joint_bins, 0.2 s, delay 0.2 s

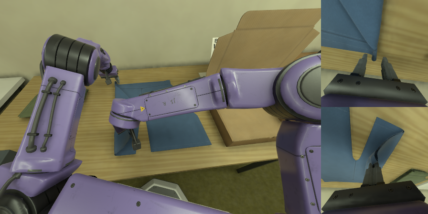R joints 127 -9 75 102 84 61 -134, 338 203 105, 28 31 -91, -75 67 0, 4. L joints 125 -1 -30 74 49 -46 -8, 648 431 52, 32 11 -94, -31 95 0, 42. Torso joints 638. Base. Head 12 52. Camera 124 16 547, 60 13 -79, 21 -98 0

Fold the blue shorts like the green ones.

128 128 128 128 128 128 128 9 124 130 130 127 129 131 128 114 128 128 128 128 128 128
